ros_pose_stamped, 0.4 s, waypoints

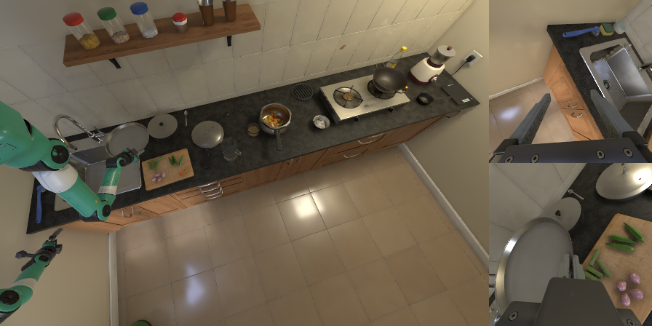R 216 -377 368, 52 -44 -73, -85 -20 -48, 5. L 58 204 318, 65 6 -76, 59 -67 45, 80. Base. Camera -601 -506 1389, 31 -26 -91, -64 -77 0
right_pose: {position: {x: 0.2162, y: -0.3772, z: 0.3678}, orientation: {x: -0.683, y: 0.631, z: -0.368, w: 0.014}}
right_gripper: {position: 0.0052}
left_pose: {position: {x: 0.0577, y: 0.2042, z: 0.3182}, orientation: {x: 0.853, y: 0.390, z: 0.328, w: 0.115}}
left_gripper: {position: 0.0800}
base: {forward: 0.0000, left: 0.0000, turn_left: 0.000}

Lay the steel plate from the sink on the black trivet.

right_pose: {position: {x: 0.1427, y: -0.4542, z: 0.3980}, orientation: {x: -0.564, y: 0.737, z: -0.370, w: -0.048}}
right_gripper: {position: 0.0000}
left_pose: {position: {x: 0.0578, y: 0.2040, z: 0.3184}, orientation: {x: 0.853, y: 0.390, z: 0.328, w: 0.115}}
base: {forward: -0.0005, left: -0.0004, turn_left: 0.000}
